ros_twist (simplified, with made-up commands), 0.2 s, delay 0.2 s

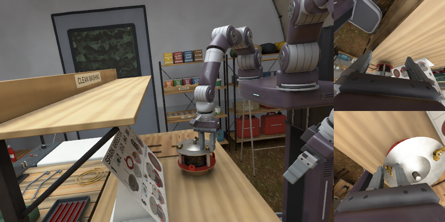R 385 133 916, 0 0 -100, 83 -55 0, 34. L 211 437 968, 24 -43 -87, 86 50 -1, 94. Base. Camera 554 886 1271, -2 -97 -23, -99 5 -10

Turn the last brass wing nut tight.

right_twist: {linear: {x: 0.004, y: 0.002, z: 0.000}, angular: {x: 0.03, y: -0.01, z: 1.99}}
right_gripper: {position: 0.042}
left_twist: {linear: {x: 0.000, y: 0.000, z: 0.000}, angular: {x: 0.00, y: 0.00, z: 0.00}}
left_gripper: {position: 0.094}
cmd_vel: {linear: {x: 0.000, y: 0.000}, angular: {z: 0.00}}
